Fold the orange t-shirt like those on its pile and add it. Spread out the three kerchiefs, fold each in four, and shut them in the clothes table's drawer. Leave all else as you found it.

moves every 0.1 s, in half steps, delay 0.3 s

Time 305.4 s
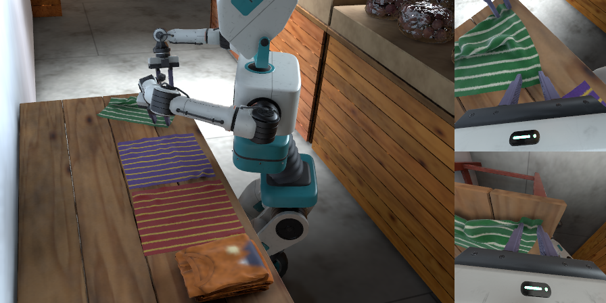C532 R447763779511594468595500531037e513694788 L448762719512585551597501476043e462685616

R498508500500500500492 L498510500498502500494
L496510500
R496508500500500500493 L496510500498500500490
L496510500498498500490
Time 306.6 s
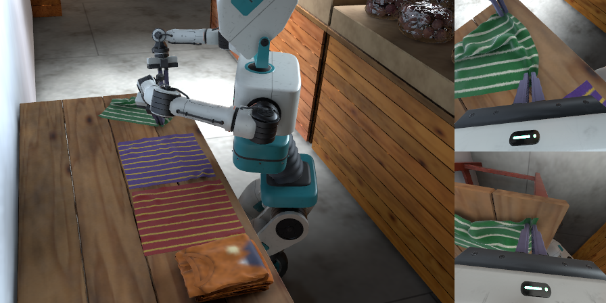C532 R445763778510594468595500531002e512694787 L447762720512585551597501476002e462686616

hold
R498508500
L498510500
hold
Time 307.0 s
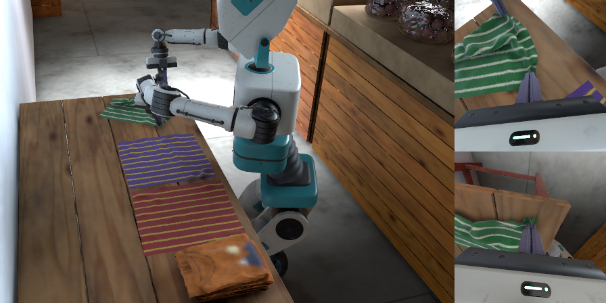C532 R444763778510594468595500531002e511694787 L446762720512585551597501476002e462686617

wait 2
R492486501 L501490492498490500500
R484466499502502500500 L505470484498478500500
R479450494504504500500 L507452483498474498500
R479448492504504502500 L507450483498476498500
R475448490504502506500 L503450488498476502500
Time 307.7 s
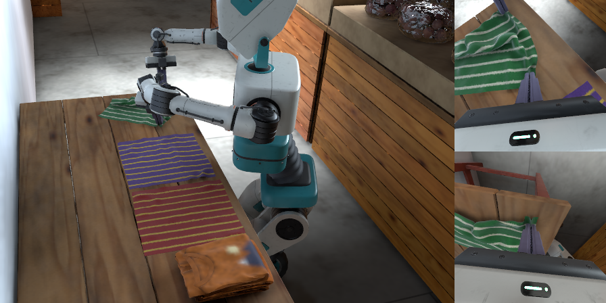C532 R443760778510594468595500531002e510693786 L446759718508586551599501484002e462681614

R469444488505500510500 L501446488498476506500
R465438485505500518500 L495438486497476510500
R458432481506500524500 L489432483495478516500
R454428480506500526500 L482428479495478518500
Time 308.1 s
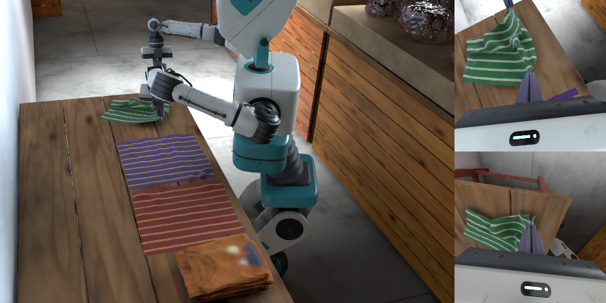C532 R437748776506596471596503529002e507689785 L447748715497586551600503503002e465666611

R450426476506500528500 L478426478495476518500
R448426474508500527500 L474426476495476516500
R448428476508500527500 L472426478495478518500e555438508
R446428478506500528500 L466428479494486521500e549450506
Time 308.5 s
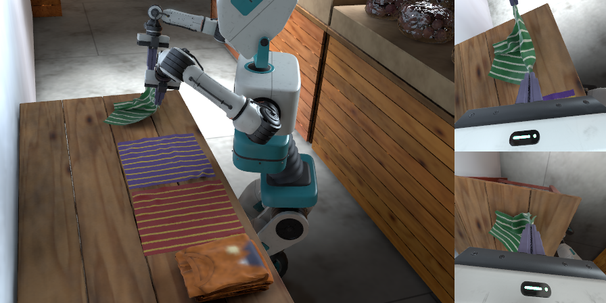C532 R429734772490596475594517529002e508686785 L444734712479586547597514518002e472652611

R446430480504502530500 L460430481490492521500
R446430482505506532500 L452430482490496521500
R446430482507506532500e504478498 L447430484490498523500
R444432482507506532500 L441430485490500523500
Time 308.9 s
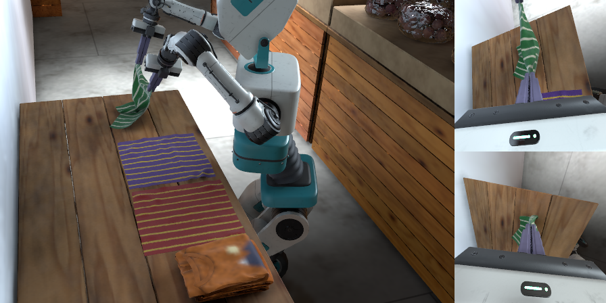C532 R416716766468593481588537530002e507681784 L436716706460583538591531529002e484637612

R442434482505506532500 L438436483488498523500
R442444482505506532500 L438442483490498523500
R442450482507506534500 L438450483490498523500
R442458482505508534500 L438458483490498525500
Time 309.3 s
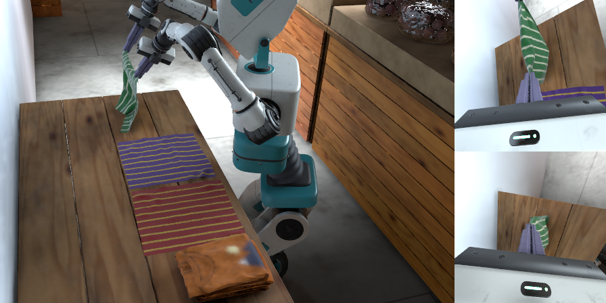C532 R404701762446583486578555528002e507677783 L424701702446578531584547527002e487635613

R440464483503508532500 L438464483488498525500
R438470481503508532500 L438468481488498525500
R438474479505510532500 L438470481490496525500
R438478481504510530500 L438476481490496525500e495508512
